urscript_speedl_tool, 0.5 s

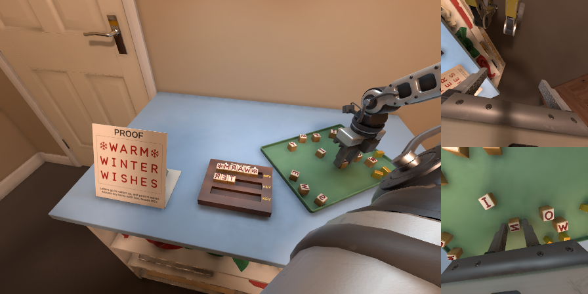R 377 442 411, 0 100 0, 96 0 28, 32. L -298 196 -5, 0 100 0, -79 0 -61, 110. Base. Head -37 43. Camera 473, 0 68 73, 100 0 0

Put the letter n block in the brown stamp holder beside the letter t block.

speedl(in_tool([0.000, 0.000, 0.000, 0.00, 0.00, 0.00]), a=5) # right
rq_move(227) # right
speedl(in_tool([0.000, 0.000, 0.000, 0.00, 0.00, 0.00]), a=5) # left
rq_move(0) # left
set_base([0.000, 0.000, 0.000])
set_head([0.00, 0.00])
